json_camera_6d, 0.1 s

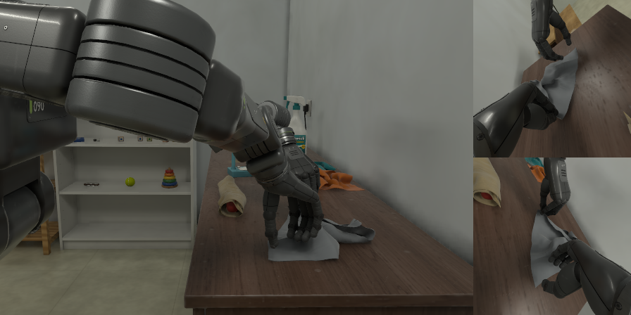R 86 143 693, -2 98 18, 72 -11 68, 38, tips 15 20 124, 21 74 125, 4 74 125, -12 74 121, -28 76 109. L 135 111 873, 12 97 23, -38 -17 91, 0, tips 9 -42 124, 18 -48 125, 3 -48 126, -12 -47 122, -28 -49 109. Base. Camera 1108, 1 -98 -18
{"right": {"position": [0.086, 0.143, 0.693], "rotation": [-0.690, -0.140, 0.710, 0.723, -0.109, 0.682], "gripper": 0.038, "thumb": [0.015, 0.020, 0.124], "index": [0.021, 0.074, 0.125], "middle": [0.004, 0.074, 0.125], "ring": [-0.012, 0.074, 0.121], "little": [-0.028, 0.076, 0.109]}, "left": {"position": [0.135, 0.111, 0.873], "rotation": [-0.920, 0.192, -0.343, -0.376, -0.174, 0.910], "gripper": 0.000, "thumb": [0.009, -0.042, 0.124], "index": [0.018, -0.048, 0.125], "middle": [0.003, -0.048, 0.126], "ring": [-0.012, -0.047, 0.122], "little": [-0.028, -0.049, 0.109]}, "base": [0.000, 0.000, 0.000]}

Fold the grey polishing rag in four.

{"right": {"position": [0.086, 0.157, 0.699], "rotation": [-0.698, -0.140, 0.703, 0.716, -0.111, 0.689], "gripper": 0.039, "thumb": [0.015, 0.020, 0.124], "index": [0.021, 0.074, 0.125], "middle": [0.004, 0.074, 0.125], "ring": [-0.012, 0.074, 0.121], "little": [-0.028, 0.076, 0.109]}, "left": {"position": [0.135, 0.110, 0.873], "rotation": [-0.919, 0.192, -0.343, -0.376, -0.174, 0.910], "gripper": 0.000, "thumb": [0.017, -0.062, 0.116], "index": [0.019, -0.036, 0.120], "middle": [0.004, -0.041, 0.123], "ring": [-0.012, -0.048, 0.122], "little": [-0.028, -0.050, 0.109]}, "base": [0.000, 0.000, 0.000]}
